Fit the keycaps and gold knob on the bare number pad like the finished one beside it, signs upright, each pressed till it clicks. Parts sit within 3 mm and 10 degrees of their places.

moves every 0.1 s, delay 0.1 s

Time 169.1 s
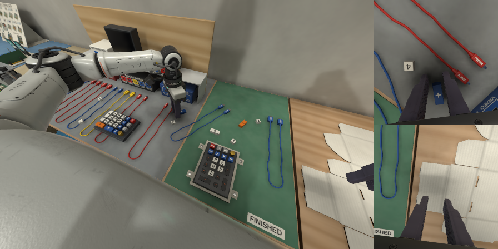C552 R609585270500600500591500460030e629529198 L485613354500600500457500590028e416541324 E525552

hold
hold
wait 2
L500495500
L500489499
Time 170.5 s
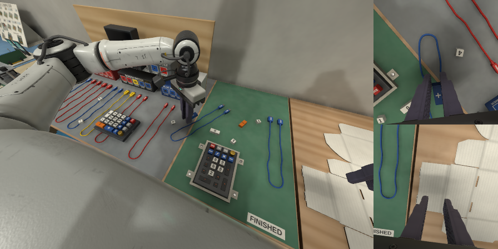C552 R609585270500600500591500460030e629529198 L498598333500600500442500582017e423536327 E525552

Re500498500 L534496444499478500500e542494506
L534498444499476500500e548500502
L535501443499477500500e552500499
L534504444499479500500e553500495
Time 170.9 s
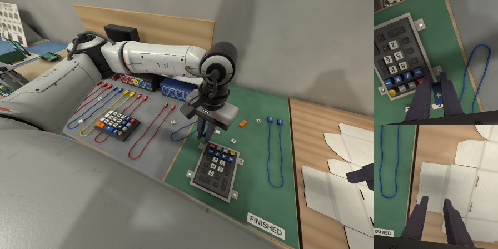C552 R609585270500600500591500460030e629528198 L515595305499600500417499556017e442535329 E525552

L531505449500482499500e549502492
L527507455500484499500
L522509464499487499500
L517510473499490499500
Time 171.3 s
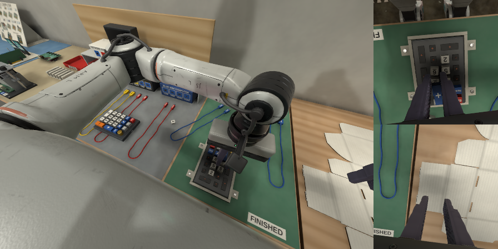C552 R609584270500600500591500460030e628528198 L527597286499600501406499535017e464534326 E525552

L510511484500494500500
L505509492500497500500
L502505497
hold
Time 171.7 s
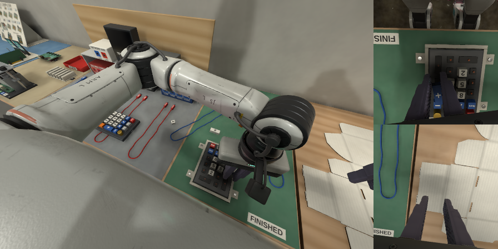C552 R609584270500600500591500460030e628528198 L532601277500600500403500525017e472537323 E525552

hold
hold
L500504500500498500500
L500508500
L500509500
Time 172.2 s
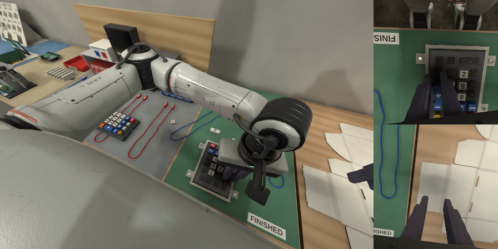C552 R609584270500600500591500460030e628528198 L532603277500600500403500523017e472537323 E525552

L500508500
L500506500
L500504501500499500510
L500502501500499500505
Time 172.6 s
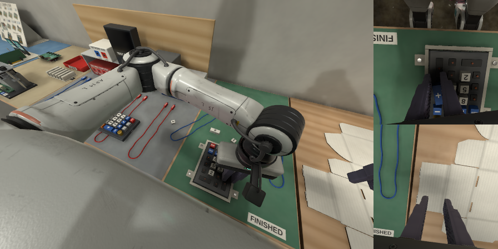C552 R609584270500600500591500460030e628528198 L532606277500600500403500523017e472539323 E525552

L500500500500500500500
L500500500
hold
hold
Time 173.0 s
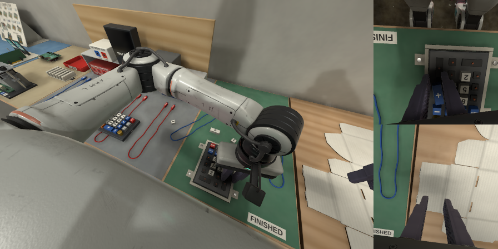C552 R609584270500600500591500460030e628528198 L532606278500600500403500523022e472539323 E525552

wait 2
L500492500
L501485502
L503491514
L505500525
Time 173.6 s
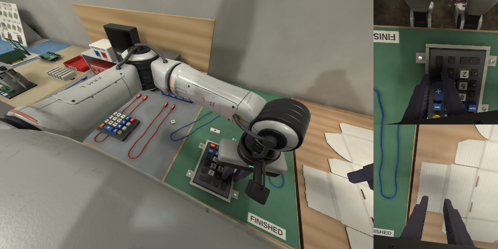C552 R609584270500600500591500460030e628528198 L532603278500600500403500523022e472538323 E525552

L504503520
hold
hold
L500500500500500500486
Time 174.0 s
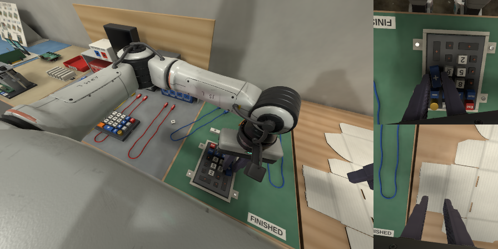C552 R609584270500600500591500460030e628528198 L534603285500600500403500523022e469538324 E525552

L500500500
hold
hold
hold
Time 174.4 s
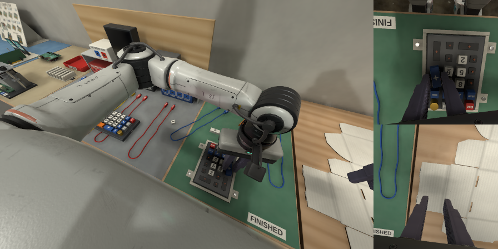C552 R609584270500600500591500460030e628528198 L534603285500600500403500523016e469538324 E525552

hold
L500501500
L500503500
L500505500
L500504500500503500500
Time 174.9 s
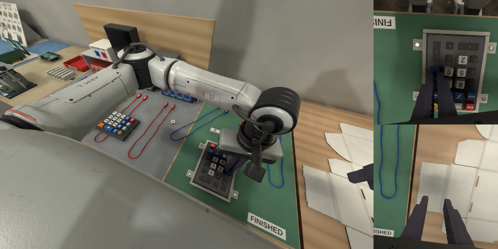C552 R609584270500600500591500460030e628528198 L534603285500600500403500523007e469538324 E525552

L500504500500506500500
L500505500500505500500
hold
L499506500
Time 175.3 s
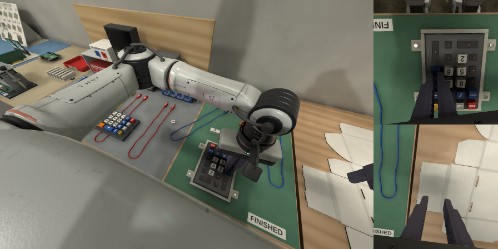C552 R609584270500600500591500460030e629528198 L534604285500600500404500528007e470538324 E525552

L499509500
L499512500
L499514500
L499515500
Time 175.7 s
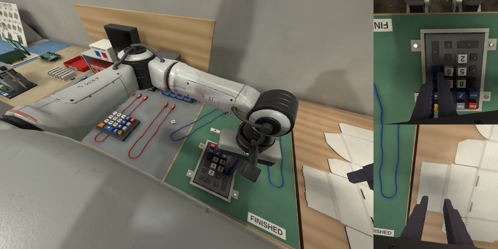C552 R609584270500600500591500460030e629528198 L534604285501600500404500528007e470538324 E525552

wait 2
L499504500
L499495500500500501518
L497490501500501500500
L493488503500502499500
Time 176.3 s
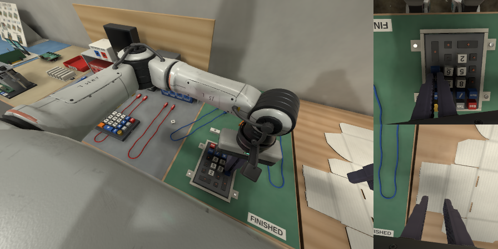C552 R609584270500600500591500460030e628528198 L533603285499600500404499528007e469538324 E525552

L484490510500504500500
L475490517500505500500
L465491523500507500500
L456492528500509500500
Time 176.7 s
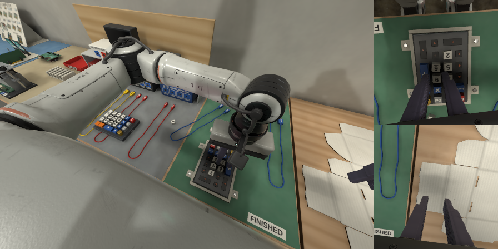C552 R609584270500600500591500460030e628528198 L527599289500600500406500534025e462535326 E525552

L449493532500511501500
L445494534500513501500
L444496535500515501500
L444498535500517501500
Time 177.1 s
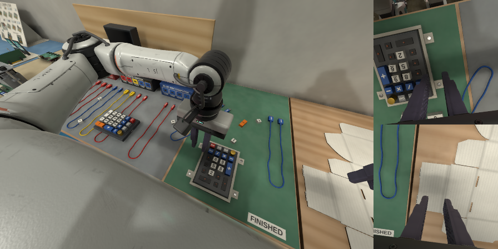C552 R609584270500600500591500460030e628528198 L506595303501600500413500548025e435534329 E525552

L444498536500519501500
L444498536500521501500e437496475
L444498535500523501500
L444499535500525501500
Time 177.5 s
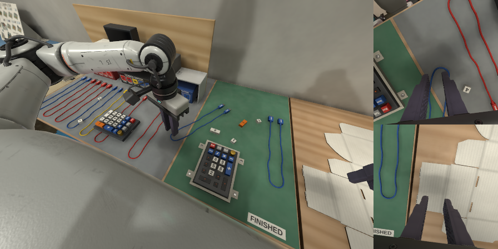C552 R609584270500600500591500460030e628528198 L484595316501600500427501568025e406534320 E525552

L444501536500527501500
L443501536501528501500
L443501536501529500500
L444501536500529500500
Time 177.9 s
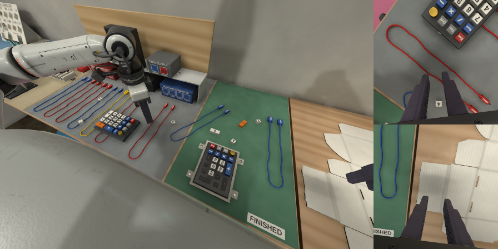C552 R609585270500600500591500460030e628528198 L460595331500600499457501590025e387535306 E525552

L445501535500528501500
L445502535501526501500
L444503536501524501500
L444504536501523501500
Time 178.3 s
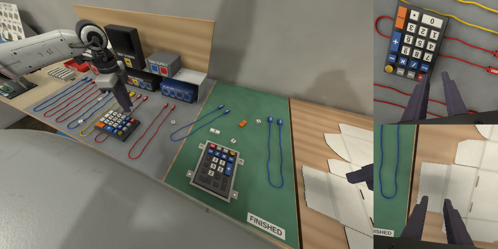C552 R609585270500600500591500460030e628528198 L435595347501600499497501600025e378534296 E525552

L445505536501521501500
L445505536501518500500
L445507536501516501500
L446508536501515501500
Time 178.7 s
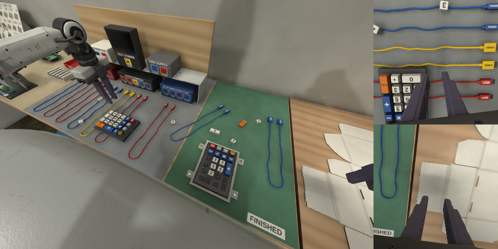C552 R609585270500600500591500460030e628528198 L407598364501600499532500595025e377534295 E525552

Re499500500 L449510534501513501500e515500520
L454511531501511501500
L463511526501508501500
L473514520501506501500
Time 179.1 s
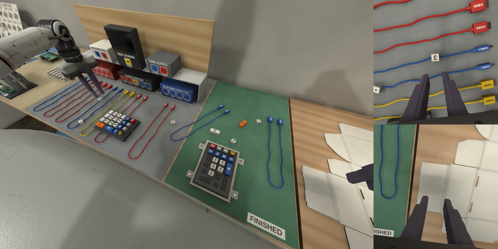C552 R609585270500600500591500460030e629528198 L384601378501600499549500587025e384535303 E525552

L484513514501505501500
L493510507
L499505504
hold
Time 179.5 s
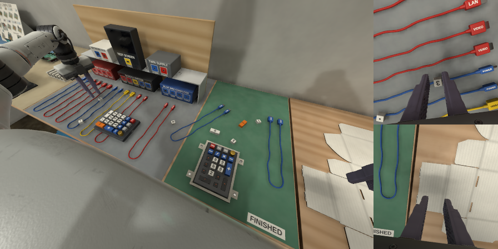C552 R609585270500600500591500460030e628528198 L376607383501600500555500584025e391537310 E525552

L501500501500501501500
hold
hold
L501510500500499500500
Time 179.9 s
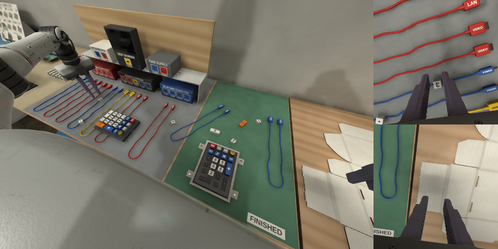C552 R609585270500600500591500460030e628528198 L376607384500600500556500583025e391537310 E525552

L502518500
L501516500
L500508500
L500503500
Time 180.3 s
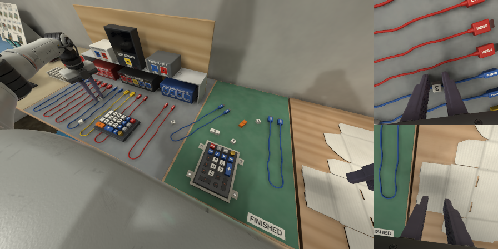C552 R609585270500600500591500460030e629528198 L376612383500600500555500584025e391539310 E525552

hold
hold
hold
L500500500500499500475
hold
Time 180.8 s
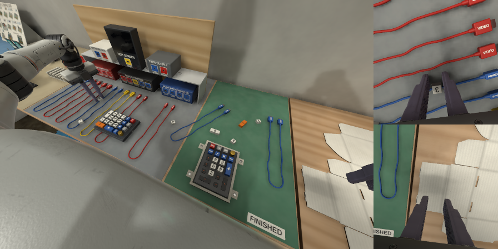C552 R609585270500600500591500460030e628528198 L376613384500600500555500584025e392539311 E525552

hold
hold
hold
hold
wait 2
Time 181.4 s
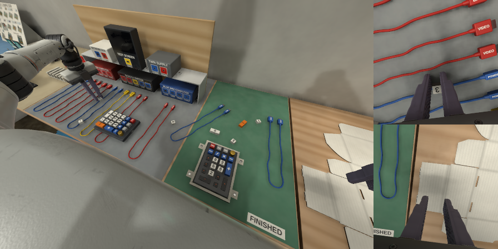C552 R609585270500600500591500460030e628528198 L376613384500600500554500584017e391539310 E525552

L500495500
L502489499
L508483494
L516480488500498500500
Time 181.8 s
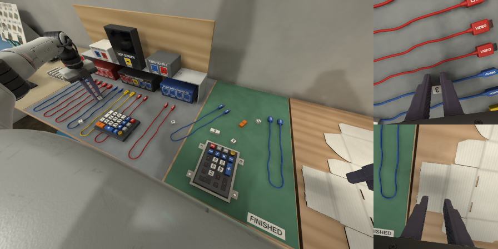C552 R609585270500600500591500460030e628528198 L377610383500600500554500584017e391538310 E525552

L528480480500496500500
L539482473500494499500
L547485468500492499500
L552488464499490499500
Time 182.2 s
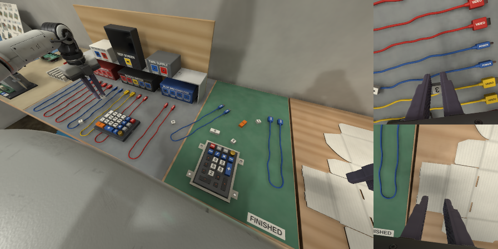C552 R609585270500600500591500460030e628528198 L390602374499600501548500588017e381535300 E525552

L555491461499487499500
L555493461499485499500
L555494461499483498500
L555495461499481498500
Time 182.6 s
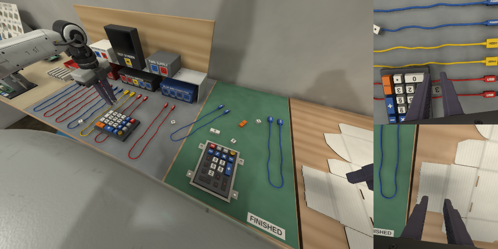C552 R609585270500600500591500460030e628528198 L414598357499600501530499596017e376534293 E525552

L555496461499478499500
L555497461499476499500
L555498460499474499500
L555498460499472499500
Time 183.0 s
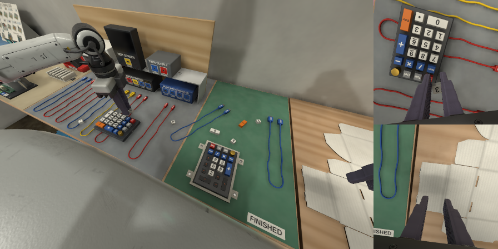C552 R609585270500600500591500460030e628528198 L437596341499600501496499600017e377534294 E525552

L555499460499470499500e521502527
L555500460499468499500e526500531
L554500460499468499500
L554500460499470499500
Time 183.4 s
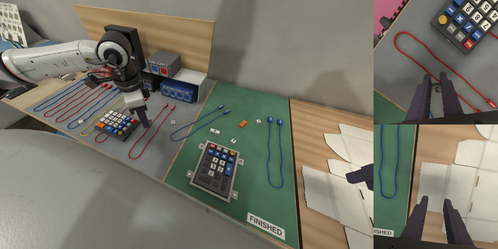C552 R609585270500600500591500460030e629528198 L461596323499600501453499588017e386535306 E525552

L554500459499472499500
L554501459499474499500
L553502460499476499500e565501529
L553503459500479499500e569500524
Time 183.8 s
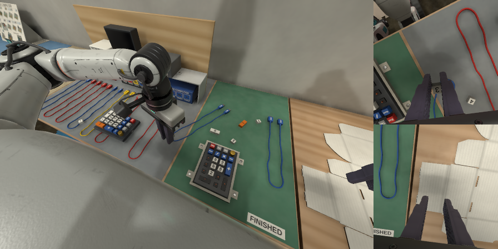C552 R609585270500600500591500460030e628528198 L484596306499600500422499562017e408537321 E525552

L553504459500481499500e575501516
L552504460500483499500
L550505461499485499500
L546507464499487499500
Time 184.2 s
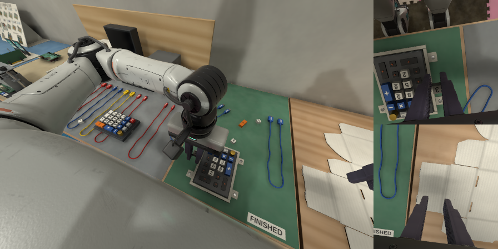C552 R609584270500600500591500460030e628528198 L506597288499600501408499539017e441537329 E525552

L538508470500490499500
L530509477500493499500
L520508485499495499500
L510507492499496499500
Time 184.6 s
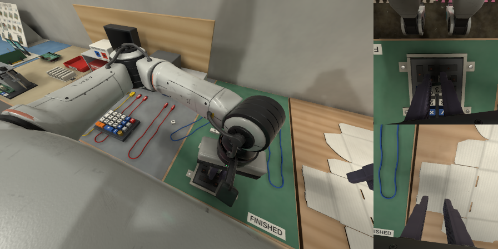C552 R609584270500600500591500460030e628528198 L522601276499600500404499527017e464539326 E525552

L504505497
hold
hold
hold
L499503500500499500500
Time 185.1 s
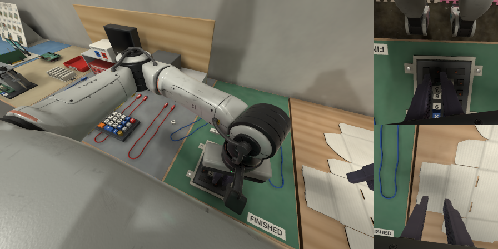C552 R609584270500600500591500460030e628528198 L523602275500600500403500524017e467540324 E525552

L499506499
L500507499500499500500
L500507500
L500506500
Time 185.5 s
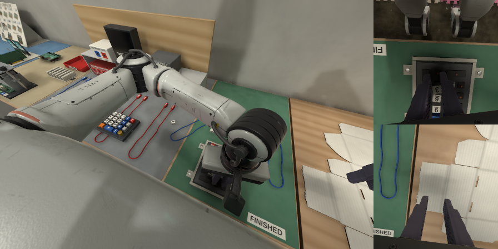C552 R609584270500600500591500460030e628528198 L523604274500600500403500523017e467541324 E525552

L500504500500500500510
L500502500500500500505
hold
hold
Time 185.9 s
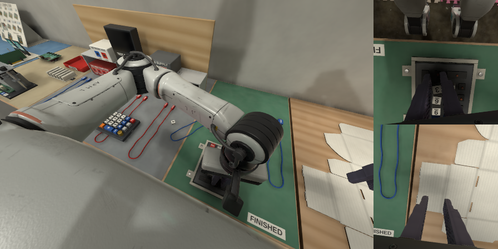C552 R609584270500600500591500460030e628528198 L523606274500600500403500523017e467542324 E525552

hold
hold
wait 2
L500492500
L500486502
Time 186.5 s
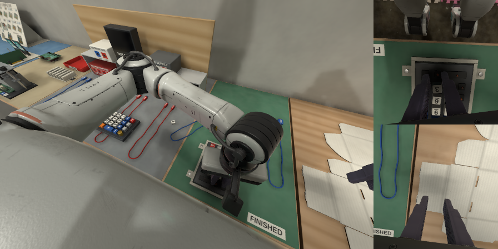C552 R609584270500600500591500460030e628528198 L523606274500600500403500523022e467542324 E525552

L502491509
L503500515
L502503511
L501501504
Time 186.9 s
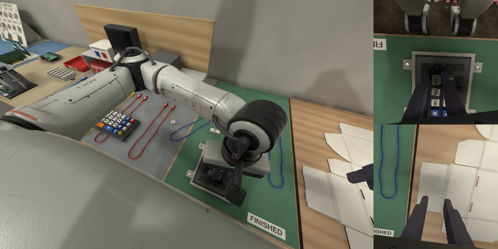C552 R609584270500600500591500460030e628528198 L524603278500600500403500523022e465540325 E525552

hold
L500500500501500500486
hold
L500500500
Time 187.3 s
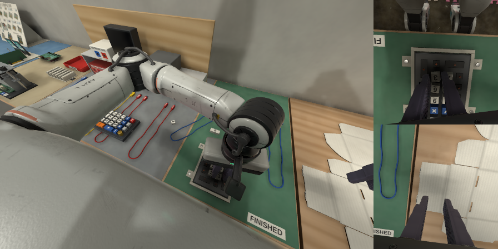C552 R609584270500600500591500460030e628528198 L524603279500600500403500523022e465540325 E525552

hold
hold
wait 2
L500503500
L500505500
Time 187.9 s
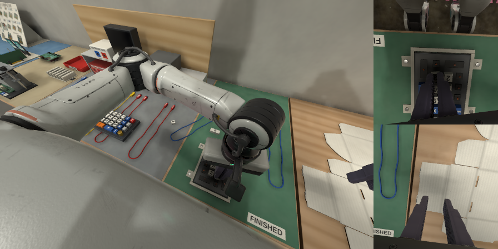C552 R609584270500600500591500460030e628528198 L524603279500600500403500523007e465540325 E525552

L500504500500502500500
L500503500500504500500
hold
L500504500
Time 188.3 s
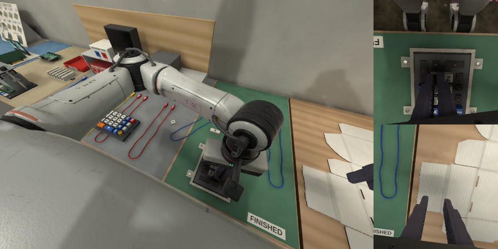C552 R609584270500600500591500460030e629528198 L524604279500600501403500525007e465541325 E525552

L500506500
L500509500
L500512500
L500514500
L500514500
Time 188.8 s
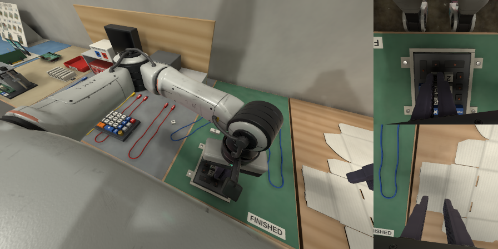C552 R609584270500600500591500460030e629528198 L524604279500600501403500526007e465541325 E525552

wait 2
L500504500
L500494500499500500518
L497489502499499500500
L491488506500497500500
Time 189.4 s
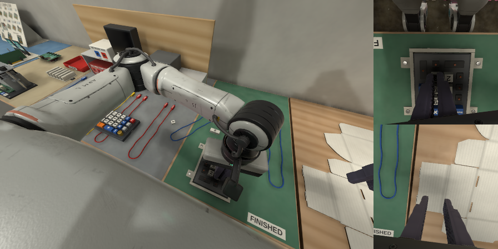C552 R609584270500600500591500460030e628528198 L524604279500600500403500526007e465541325 E525552

L481490513500494500500
L471490521500491500500
L459491529500487500500
L450492534500484500500
